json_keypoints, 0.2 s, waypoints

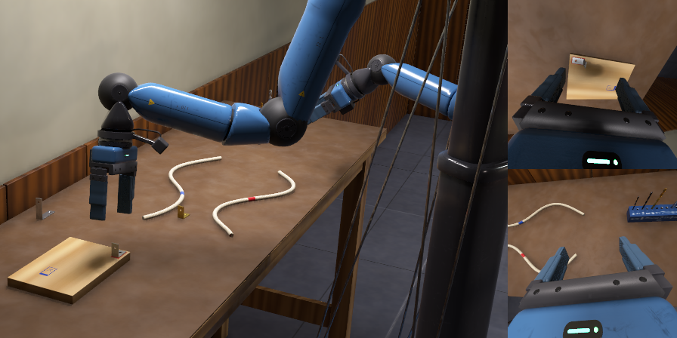R 457 -97 150, 66 42 -62, 57 -82 5, 94. L 274 607 116, -18 18 -97, -45 86 24, 94. Base. Camera -987 1409 768, 69 -63 -35, -66 -75 6
{"right": {"points": [377.6, -147.5, 224.1, 424.4, -50.0, 147.0, 489.3, -143.5, 152.4]}, "left": {"points": [295.2, 585.6, 232.0, 248.1, 655.7, 129.6, 299.3, 558.1, 102.2]}, "base": [0.0, 0.0, 0.000]}

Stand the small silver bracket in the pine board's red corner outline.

{"right": {"points": [377.5, -147.8, 224.0, 424.3, -50.2, 147.0, 489.3, -143.7, 152.3]}, "left": {"points": [284.6, 570.5, 257.9, 241.7, 649.0, 159.8, 294.7, 554.2, 126.6]}, "base": [0.1, 0.0, 0.000]}
